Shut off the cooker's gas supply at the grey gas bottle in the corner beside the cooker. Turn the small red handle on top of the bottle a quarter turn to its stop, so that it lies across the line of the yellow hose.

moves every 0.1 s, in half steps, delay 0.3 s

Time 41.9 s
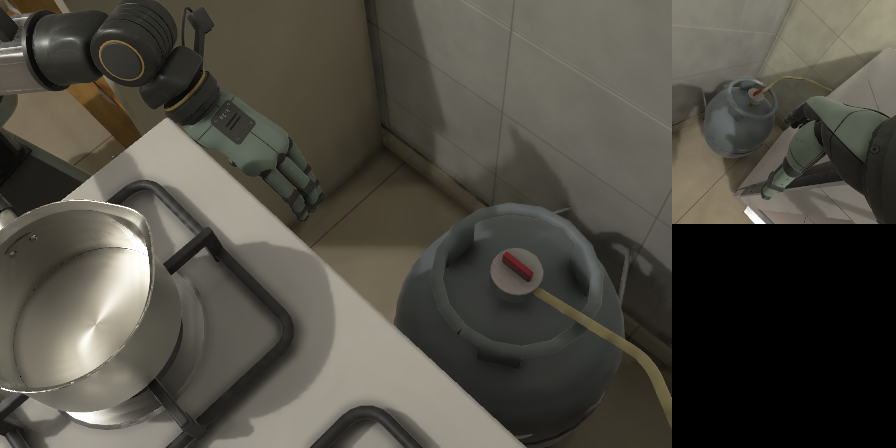C561 R453684368500600500585500447096t515488623i521606624m504606625r487607622e403637383

hold
R500498500m500498500
Ri498500500m500481499r500489501
Ri496500500m500456485r500458494
R500500498i495500500m502445462r502437467
Rm502459456r503449447
Ri498500500m502482469r502478457
Rr501496479
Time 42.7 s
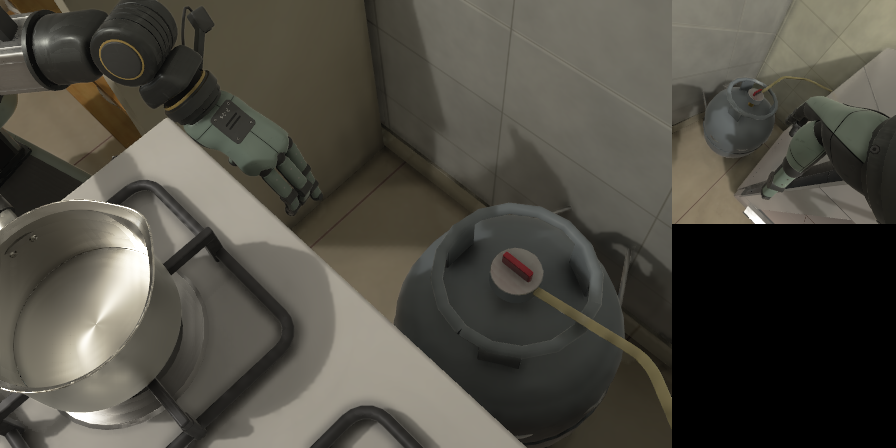C561 R453684369500600500585500447086t515488623i518605624m504572617r487577620e403637383

Rm500499494r500499493
Ri499500500m500500495r500500495
R510502501498496500500t500503501i500496501
R526508501494492502500t500507501i500493501
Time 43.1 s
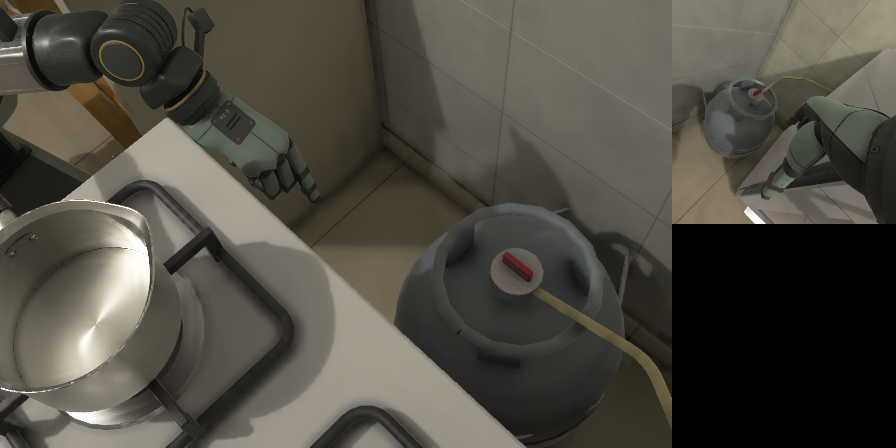C561 R453684368500600500585500447072t515488623i516605624m506544579r490540571e403637383

R548516503488484503500t500510501i500491501
R568524502484478505500t500511500i500490500
R584532499480472505500t500510500i500490500
R598538498478468505500t500511500i500490500
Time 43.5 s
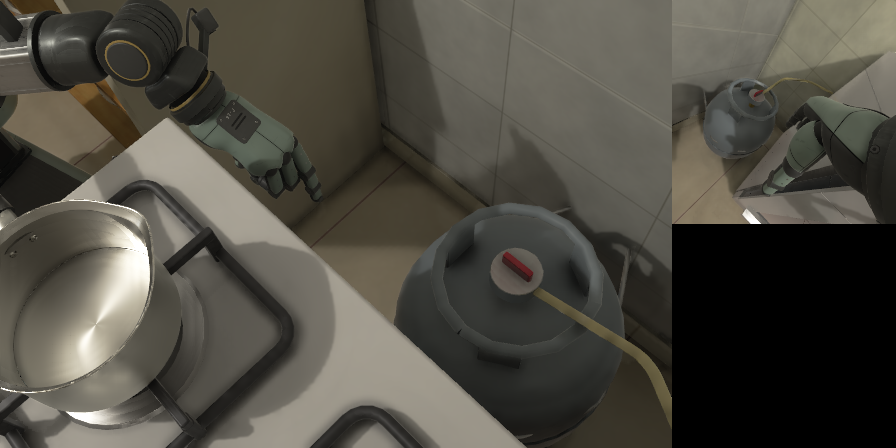C561 R455684369500600499586499449067t515491624i515601625m506544574r490540566e405637383

R605542494476464505500t500511500i500490500
R609546492474462505500t500511500i500489500
R609546490474460505500t500511500i500489500
R607546488476460505500t500510500i500489500
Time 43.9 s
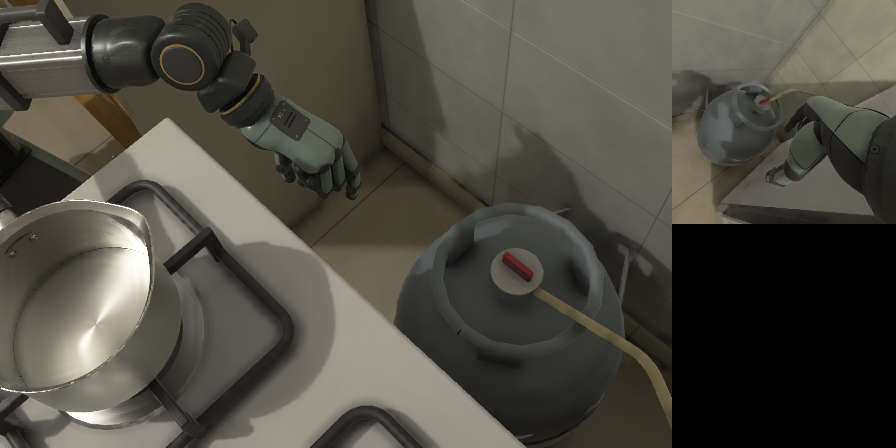C561 R467689368498599488592497461047t515504624i515588625m506544574r490540566e416641384

R607546486476460503500t500509500i500490500
R605546484476460503500t500509500i500496500
R605546482476460503500t500502500i500496500
R605548482476460503500t500503500
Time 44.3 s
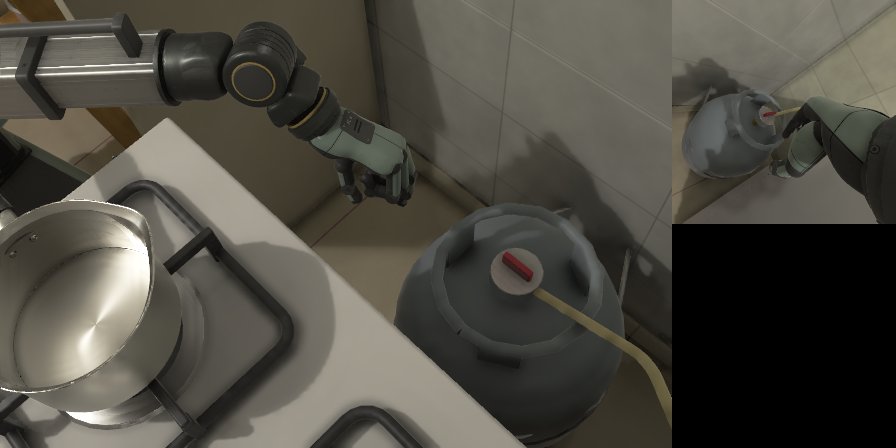C561 R487697366499596472599497485024t515519624i515573625m506544574r490540566e432648383

R605546480476460503500t500503499i500495499
R603548480476460503500t501516496i502485496m500500498r500500497
R599544482478462501500t500501500i499500500m500500501r501500500
R589542483480464501500t500506499i500494499m500500499r500500499
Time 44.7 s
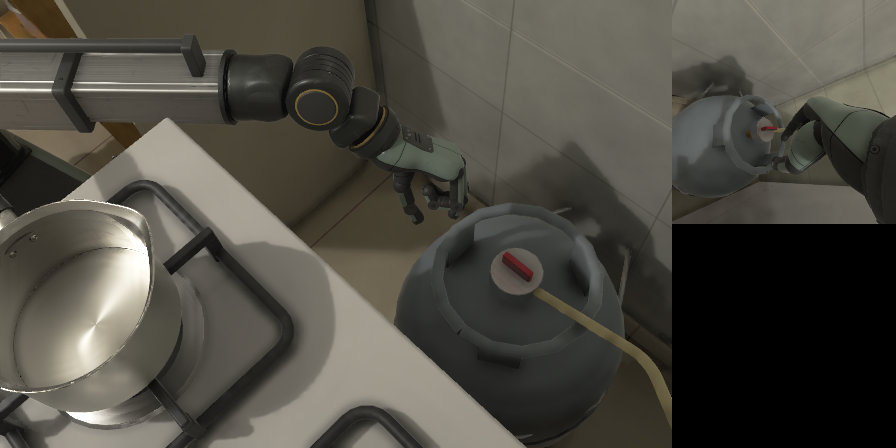C561 R504705363505591459600498508017t515524624i516568625m506543574r490540566e447656380

R575536484482470501500t499493502i498508502m500500501r500500501
R561528487484476501500r500500501
R543518490490484499500r500500501
hold
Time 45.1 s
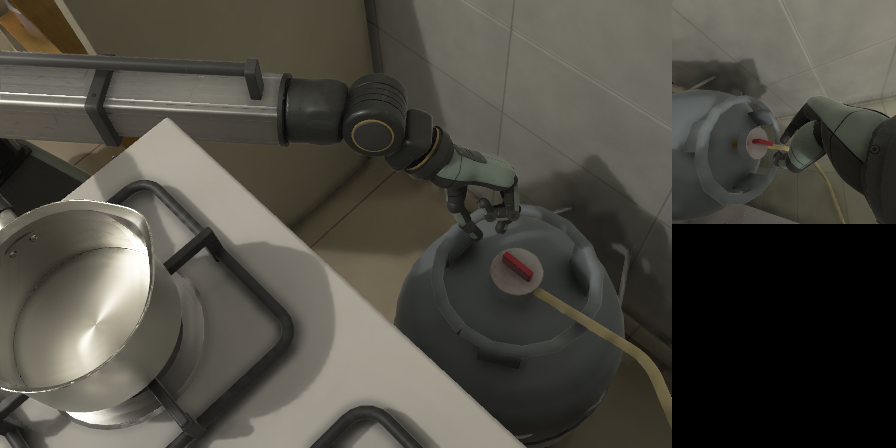C561 R520712359513586450596502529006t515532623i516561624m506543573r490540565e461663377

R508502496498496500500
hold
hold
R500498500
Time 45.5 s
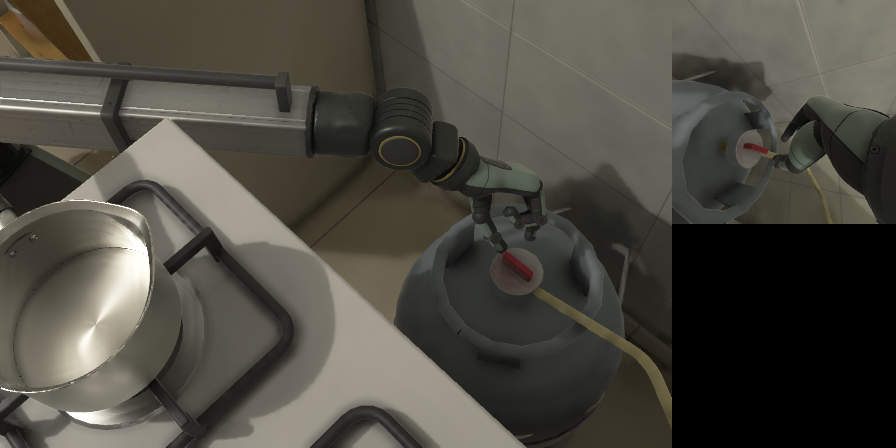C561 R527715358517583447593504537014t515527624i515567625m506544574r490540566e468667375

hold
hold
hold
R500496500
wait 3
R505508490
R511520483
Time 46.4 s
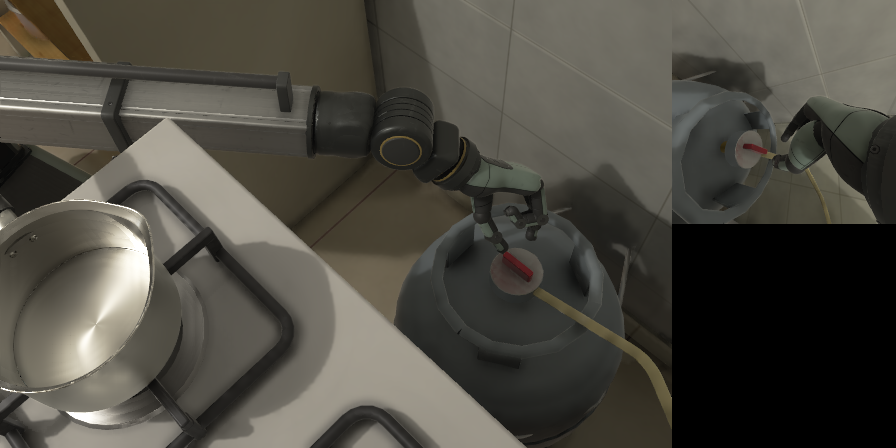C561 R527715358518583446593504537014t515527624i515567625m506544574r490540566e469667375

R517532477
R517540475
R515546477
R513550481
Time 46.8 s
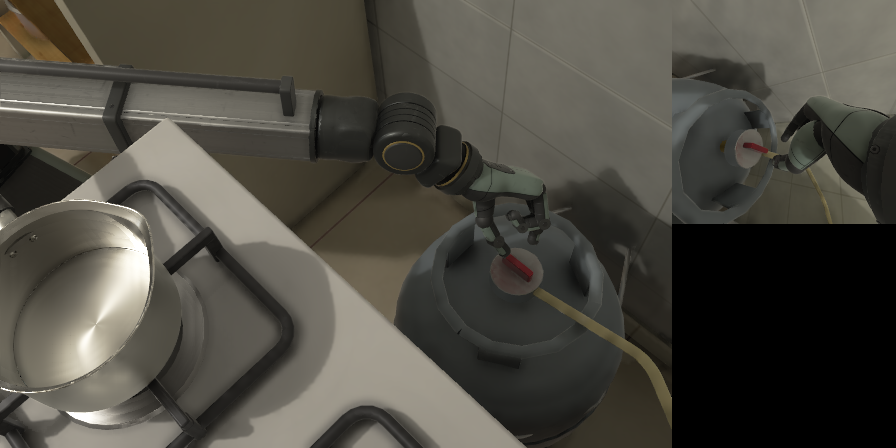C561 R528716357518583447593504537014t515527624i515567625m506544574r490540566e469668374

R509548486
R507540490t500502500i500499500
R502530494
R500522498t501511498i501490498m500500499r500500499
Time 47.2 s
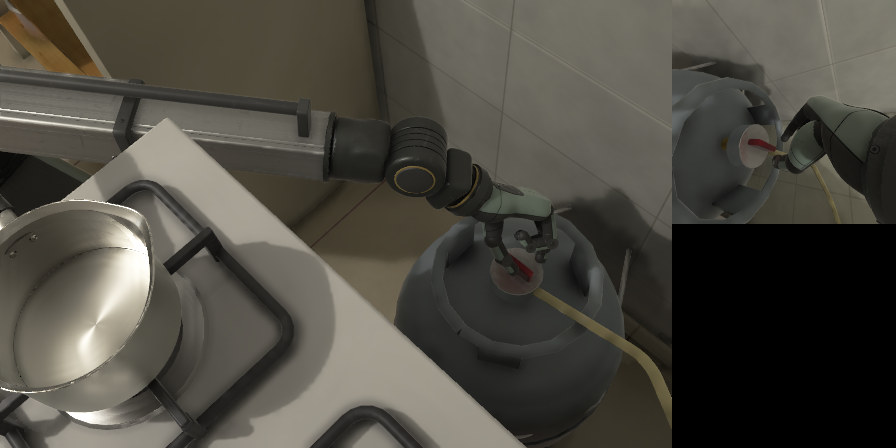C561 R531724353518583447593504537014t515527624i515567625m506544574r490540566e472675371

Rt500501500i500499500m500500501r500500501
R500504500t500501500i500499500m500500501r500500501
Rt501511497i502489497m500500499r500500498
Rt500499500i500501500m500500499r500500499
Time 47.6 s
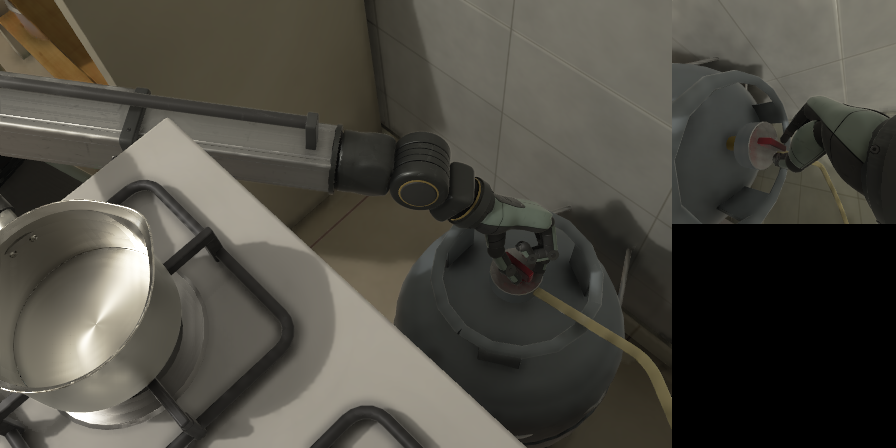C561 R531730352518583446593504537006t515532624i515562624m506543574r490540566e473680370

Rt500501501i500500501m500501500
Rt501504499i500498500
Rt502520493i503481493m500500498r500500498
Rt504533484i506468484m500500497r500500497
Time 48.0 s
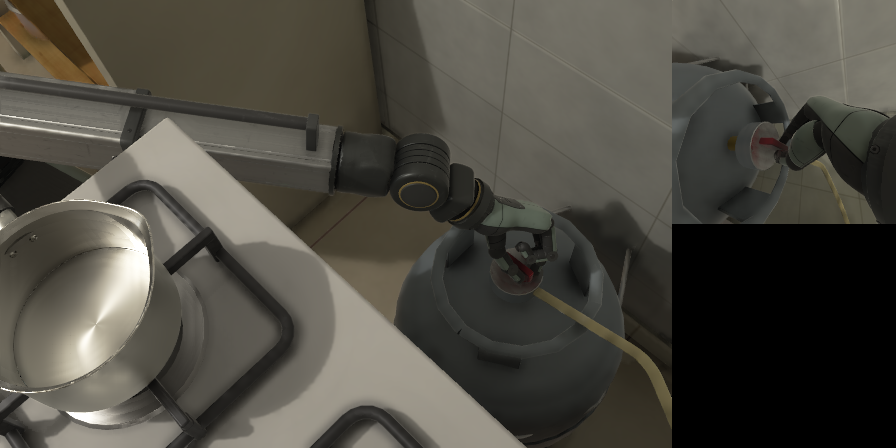C561 R531730352518583446593504537003t515534623i516560624m506543573r490540565e473681370

Ri505472485m500500497
Rt505530486i505475487m500500497r500500497
Ri505475486m500500497r500500497
Rt505531485i505474486m500500497
Rt505532484i505473486m500500497r500501497
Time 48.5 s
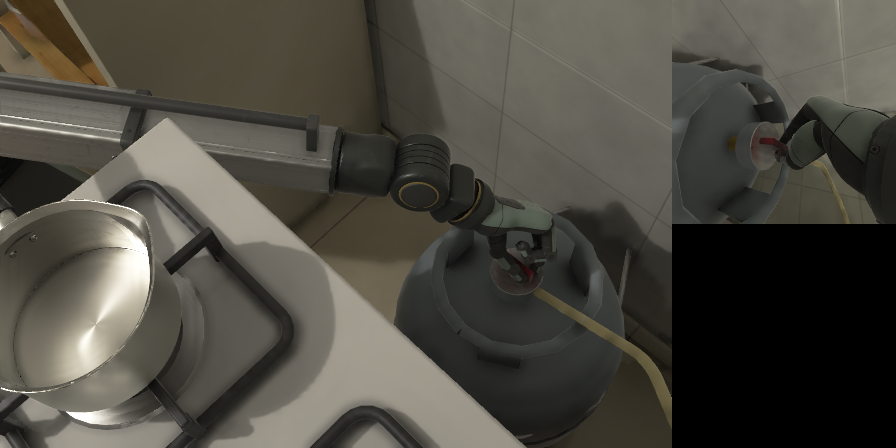C561 R531730352518583447593504537000t515536623i517556624m506544571r490540563e473681370

Ri505473485m500500497
Rt506533483i506472485m500500497r500501497
Rt506534482i506471483m500500497r500501498
R498498498502502500500m500500497
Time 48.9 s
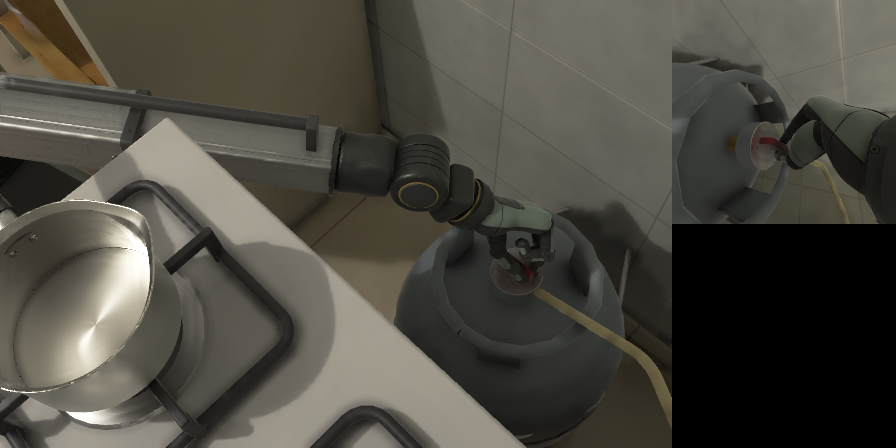C561 R531730352518583447593504537000t515537623i517556624m506544568r490540559e473681370

R498496496504508500500
R496496492508518500500m500501499r500501499
R495496490510526503500
R491496489512532501500
R489496489512536501500
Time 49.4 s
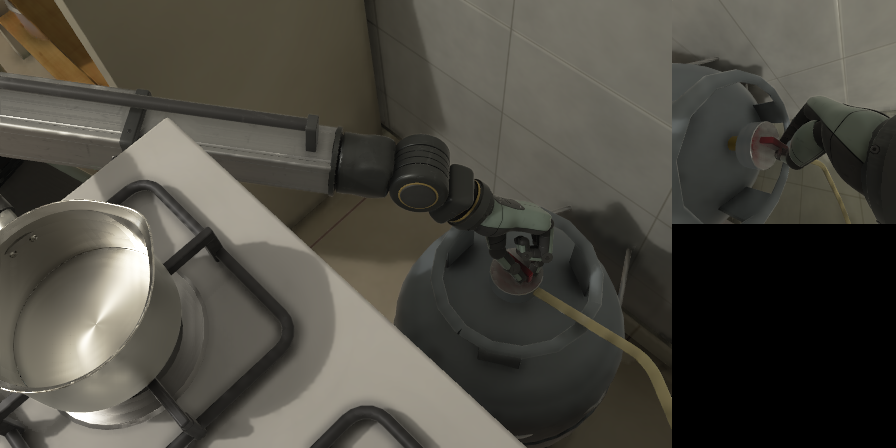C561 R531730352518583447593504537000t515537623i516556624m506544564r490542556e473680370

R488496491512538501500
R488496495514542501500t504531483i507469482
R488496497512544499500
R488496501512546499500t502530484
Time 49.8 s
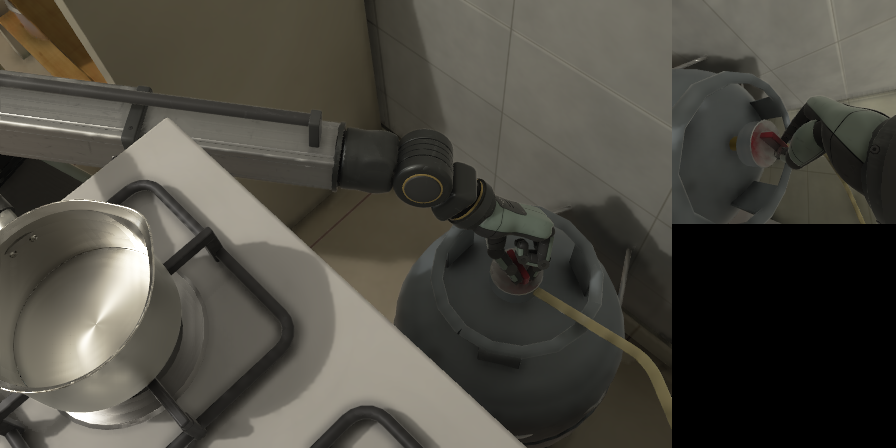C561 R530730351509586450598502521000t517538623i516557624m507545563r490543556e474679371

R488496503512546497500
R490496505510548497500
R490496507510548497500t500528485i507467480
R491496510508548496500
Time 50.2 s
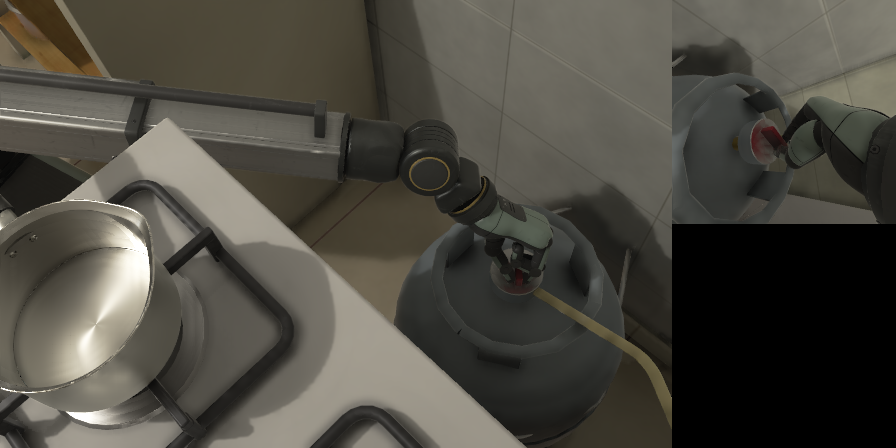C561 R528730351499589455600502501000t518540622i516558624m507545563r490543556e476678373

R491496510508548496500
R493496510508548496500
R493496512506548496500t499526487i507465480
R493496512506548496500
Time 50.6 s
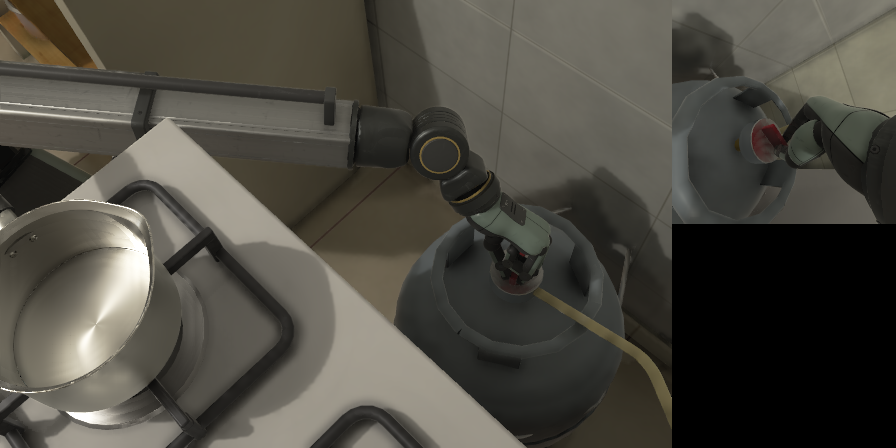C561 R526730351489592463596500471000t519541622i516559625m507545563r490543556e479678377

R495496512506548498500
R495498512506548498500
R497498512504544498500t497524487
R495498512504538498500
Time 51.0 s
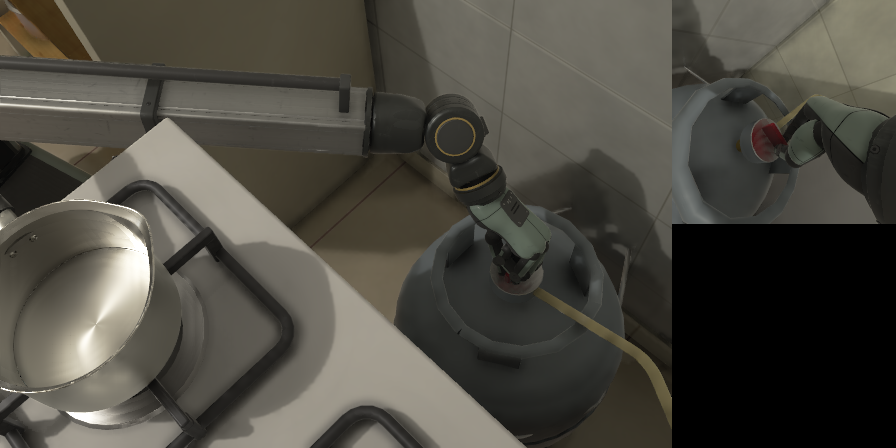C561 R524730352481594470585500447000t519542622i516560625m507545563r490543556e484677381

R495498512502528498500
R495496512502518500500
R493498510502508500500t500522489
R493498510
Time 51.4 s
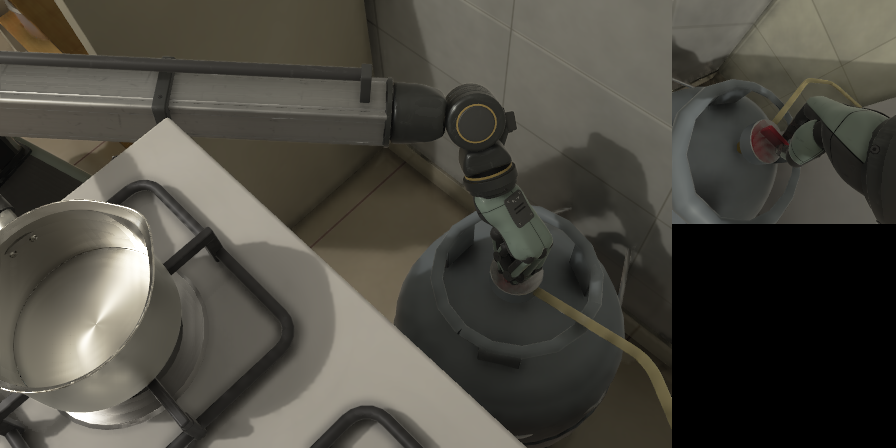C561 R524730353476594477569500427000t516543621i516561625m507545563r490543556e490677384

hold
hold
R498496500500500500500
hold
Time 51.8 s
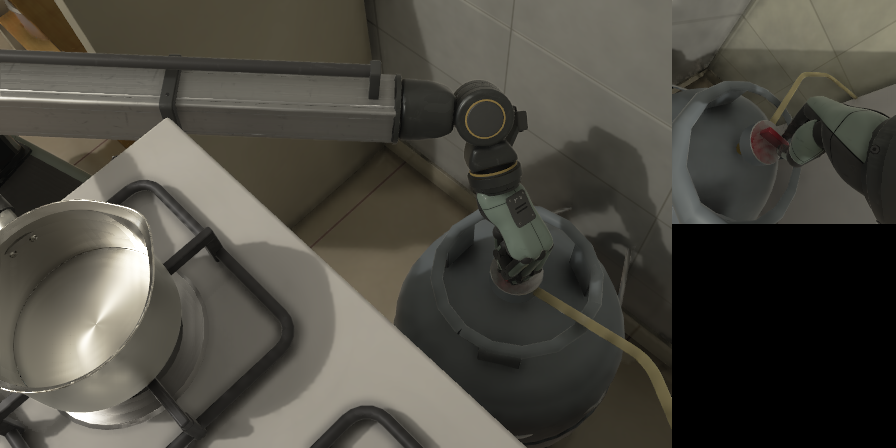C561 R525730353475595479563499422000t515544622i516562625m507545563r490543556e492677385

Ri507461478
R498498502i508461476
R500498500500500500500
hold
R498496500
Rt502525487i508463478
hold
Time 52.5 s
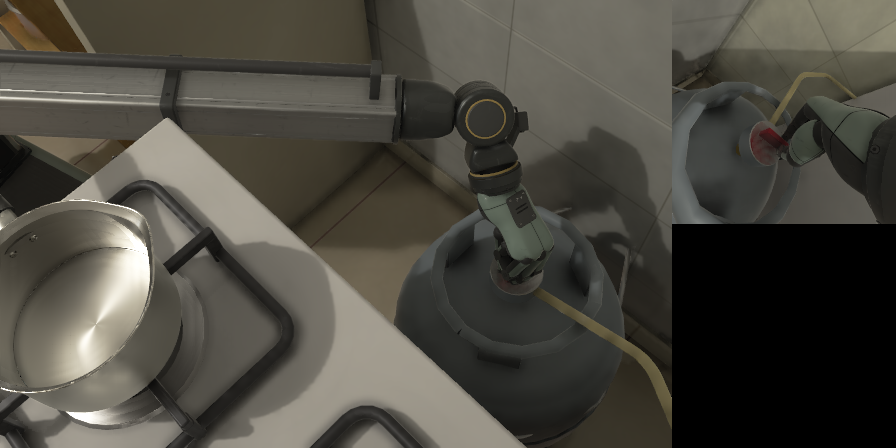C561 R525730353476595479562498422000t515542622i516560625m507545563r490543556e492678385

R500498500500500500500
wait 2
R498498500
Rt501516493i505476489
Rt500503499i501496499
Rt500499500i500501500
hold
Rt500499500
Rt500499500i500500499
